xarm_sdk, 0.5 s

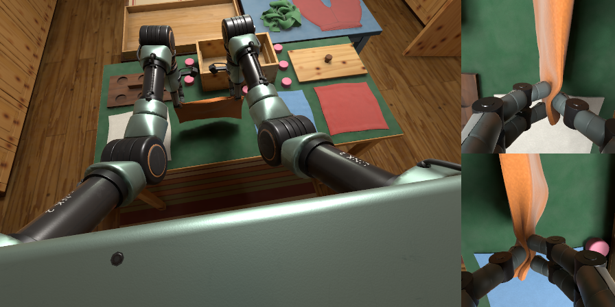R 620 -104 163, 1 0 -100, 100 -1 1, 1, tips 0 -20 144, 12 -2 145, -12 -1 145. L 618 96 162, 1 0 -100, -100 1 -1, 0, tips 0 21 144, 12 4 145, -12 4 145. Base. Camera 115 -9 769, 41 -6 -91, -15 -99 0
right.set_servo_cartesian([619.9, -103.7, 163.2, 179.4, -0.2, 89.5])
right.set_gripper_position(9)
right.move_thumb(0.0, -20.2, 144.2)
right.move_index(11.5, -2.2, 145.0)
right.move_middle(-11.5, -1.4, 145.1)
left.set_servo_cartesian([618.3, 96.4, 161.6, -179.4, -0.2, -90.4])
left.set_gripper_position(2)
left.move_thumb(0.0, 21.5, 144.1)
left.move_index(11.5, 4.1, 144.5)
left.move_middle(-11.5, 4.2, 144.6)
base.move(0.0, 0.0, 0.0)

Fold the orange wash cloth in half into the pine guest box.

right.set_servo_cartesian([637.1, -104.6, 208.8, 177.5, 0.0, 89.8])
right.set_gripper_position(4)
right.move_thumb(0.0, -1.5, 136.9)
right.move_index(11.5, -15.7, 137.7)
right.move_middle(-11.5, -13.8, 137.7)
left.set_servo_cartesian([635.4, 97.0, 207.9, -177.9, -0.2, -90.3])
left.set_gripper_position(0)
left.move_thumb(0.0, 2.8, 136.8)
left.move_index(11.5, 16.9, 137.3)
left.move_middle(-11.5, 16.6, 137.9)
base.move(0.1, 0.0, 0.0)
